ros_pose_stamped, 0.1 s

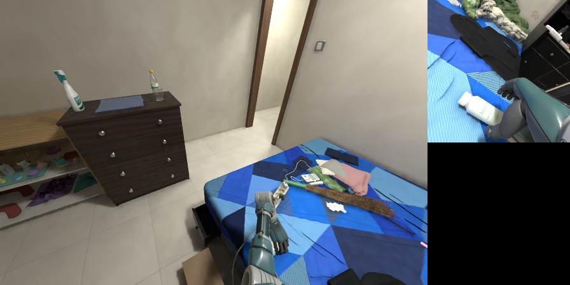R 360 -393 111, 1 -2 -100, -97 -22 -1, 73, tips 15 3 124, 21 90 125, 4 91 125, -12 92 122, -28 93 108. Base. Head -15 34. Camera 138 -26 887, 80 -21 -56, -26 -97 0
pose: {position: {x: 0.3603, y: -0.3925, z: 0.1106}, orientation: {x: 0.782, y: -0.623, z: 0.010, w: 0.004}}
gripper: {position: 0.0727}
thumb: {thumb_x: 0.0148, thumb_y: 0.0029, thumb_z: 0.1244}
index: {index_x: 0.0207, index_y: 0.0905, index_z: 0.1254}
middle: {middle_x: 0.0041, middle_y: 0.0907, middle_z: 0.1252}
ring: {ring_x: -0.0122, ring_y: 0.0915, ring_z: 0.1218}
little: {little_x: -0.0277, little_y: 0.0933, little_z: 0.1077}
base: {forward: 0.0000, left: 0.0000, turn_left: 0.000}
head: {pan: -0.262, tilt: 0.593}

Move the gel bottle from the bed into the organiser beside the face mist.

pose: {position: {x: 0.3558, y: -0.3991, z: 0.0884}, orientation: {x: 0.782, y: -0.623, z: 0.009, w: 0.004}}
thumb: {thumb_x: 0.0149, thumb_y: 0.0031, thumb_z: 0.1243}
index: {index_x: 0.0208, index_y: 0.0899, index_z: 0.1254}
middle: {middle_x: 0.0037, middle_y: 0.0913, middle_z: 0.1252}
ring: {ring_x: -0.0123, ring_y: 0.0918, ring_z: 0.1218}
little: {little_x: -0.0277, little_y: 0.0940, little_z: 0.1073}
base: {forward: 0.0002, left: 0.0000, turn_left: 0.000}
